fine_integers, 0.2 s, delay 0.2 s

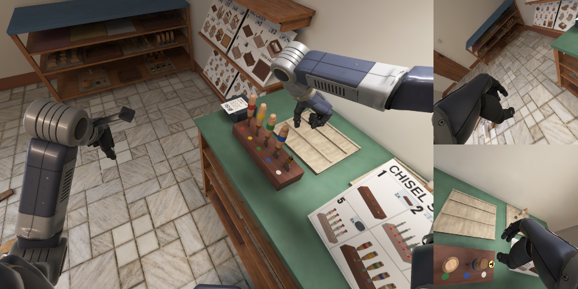R 584 -247 246, -1 2 -100, 15 -99 -2, 32, tips 15 23 125, 24 70 125, 6 71 125, -10 39 63, -22 39 57. L 459 310 243, 0 0 -100, -91 -42 0, 17, tips 15 -25 125, 15 -69 126, 6 -43 74, -10 -41 66, -21 -39 59. Base. Camera 111 5 688, 65 3 -76, 4 -100 0
58384,-24684,24623,-31167,-2370,93,3226,1505,2335,12475,2351,6992,12547,615,7130,12535,-974,3909,6316,-2174,3932,5690,45921,31001,24306,26460,-16914,60,1672,1527,-2457,12467,1490,-6941,12578,649,-4319,7370,-976,-4070,6639,-2149,-3888,5933,0,0,0

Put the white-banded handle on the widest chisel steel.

56525,-34326,23049,-30704,-4499,138,3797,1511,2096,12486,2356,7313,12546,611,7333,12531,-977,4022,6533,-2076,3934,5936,46003,30865,24278,26467,-16922,35,1667,1530,-2391,12418,1521,-6983,12543,643,-4332,7395,-978,-4072,6593,-2118,-3896,5919,13,4,1
